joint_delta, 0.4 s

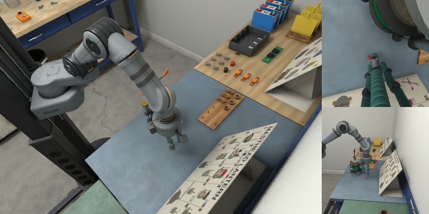R joints 11 40 44 96 -6 44 140, 484 -343 884, 7 1 -100, 46 89 4, 30. Torso joints 777. Base. Camera 411 -763 1667, 7 62 -78, 96 -26 -12

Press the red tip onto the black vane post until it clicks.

R496484515472440531561500 B500500500
